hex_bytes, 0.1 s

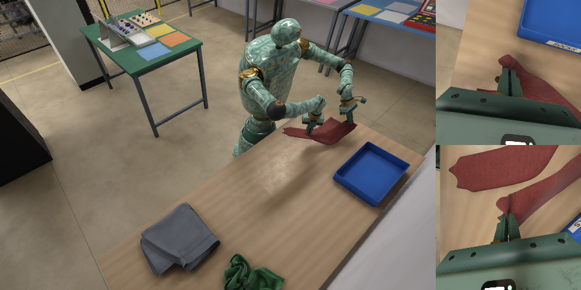R 473 1054 1005, 0 100 -1, 98 0 -21, 4. L 737 1055 1072, 32 88 -34, -75 2 -66, 3. Base. Camera 1975, -5 75 66, 100 6 0

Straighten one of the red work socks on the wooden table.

8287967EF7F07FD7F0F1079981A7BB7E57ED7E4FFF800800800
